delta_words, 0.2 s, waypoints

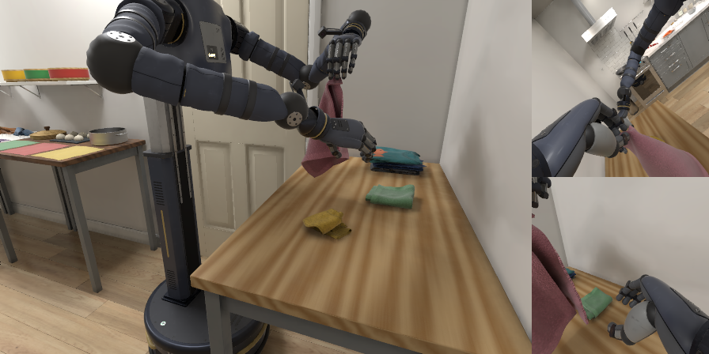R 203 178 706, 29 76 58, 96 -25 -16, 41, tips 15 19 124, 21 75 125, 4 76 125, -13 77 121, -28 79 109. L 186 2 845, -17 94 -30, 45 34 82, 0, tips 18 -41 123, 21 -58 125, 4 -54 124, -12 -52 121, -27 -54 109. Base. Camera 1172, -1 32 95, 100 2 0

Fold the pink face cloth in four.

R left 7 down 1 away 9 tipaway 7 cw 4 tipright 1 close 1t500499500i500499500m500499500r500499500l500498500 L right 0 close 1t498492497i499508497m500500500r500499500l500500500 B500500500
